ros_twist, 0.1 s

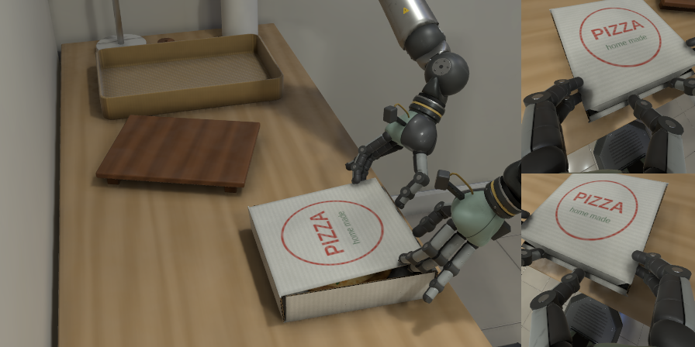R 409 -80 80, 58 34 -74, 45 -89 -5, 72, tips 0 -45 145, 23 43 146, 0 44 147, -23 102 129. L 410 83 80, 58 -34 -74, -45 -89 5, 63, tips 0 40 145, 23 -44 146, 0 -42 147, -23 -96 135. Base. Camera 840 849 791, -18 -81 -56, -97 22 -1

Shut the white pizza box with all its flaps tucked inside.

right_twist: {linear: {x: 0.007, y: -0.006, z: 0.024}, angular: {x: 0.49, y: 0.16, z: -0.08}}
right_gripper: {position: 0.068}
right_thumb: {thumb_x: 0.000, thumb_y: 0.000, thumb_z: 0.000}
right_index: {index_x: 0.000, index_y: 0.000, index_z: 0.000}
right_middle: {middle_x: 0.000, middle_y: 0.000, middle_z: 0.000}
right_ring: {ring_x: 0.000, ring_y: 0.000, ring_z: 0.000}
left_twist: {linear: {x: 0.008, y: 0.002, z: 0.022}, angular: {x: -0.47, y: 0.16, z: 0.07}}
left_gripper: {position: 0.070}
left_thumb: {thumb_x: 0.000, thumb_y: 0.000, thumb_z: 0.000}
left_index: {index_x: 0.000, index_y: 0.000, index_z: 0.000}
left_middle: {middle_x: 0.000, middle_y: 0.000, middle_z: 0.000}
left_ring: {ring_x: 0.000, ring_y: 0.000, ring_z: 0.000}
cmd_vel: {linear: {x: 0.000, y: 0.000}, angular: {z: 0.00}}
